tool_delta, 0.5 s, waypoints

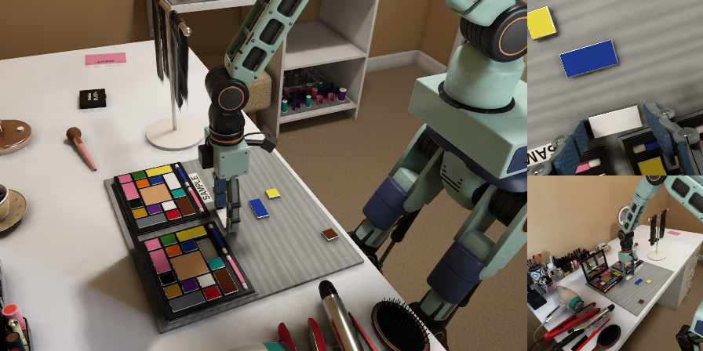R -41 697 786, 0 100 1, 36 1 -93, 69. Base. Camera 732, 3 61 79, 100 -5 0

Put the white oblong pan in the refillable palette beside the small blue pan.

R500500502500500500485 B500500500
